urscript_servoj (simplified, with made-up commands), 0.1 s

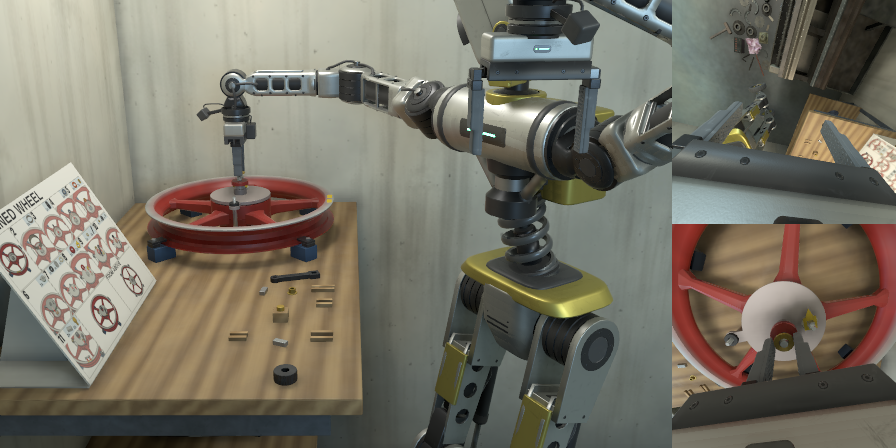R joints 46 95 -48 64 -86 90 1, 294 -679 170, 0 0 -100, -50 -86 0, 27. L joints 161 60 -126 95 -55 115 -86, 340 350 433, 0 0 -100, 89 -46 0, 110. Torso joints 465. Base. Camera 930 961 616, -46 -83 -32, -87 49 -1
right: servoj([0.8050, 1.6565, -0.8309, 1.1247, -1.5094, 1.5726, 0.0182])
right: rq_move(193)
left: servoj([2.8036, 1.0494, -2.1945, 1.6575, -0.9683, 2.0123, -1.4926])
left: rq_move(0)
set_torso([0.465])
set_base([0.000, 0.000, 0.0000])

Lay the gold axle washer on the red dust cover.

right: servoj([0.7962, 1.6586, -0.8461, 1.1279, -1.4947, 1.5534, 0.0183])
right: rq_move(255)
set_base([0.000, 0.000, 0.0002])
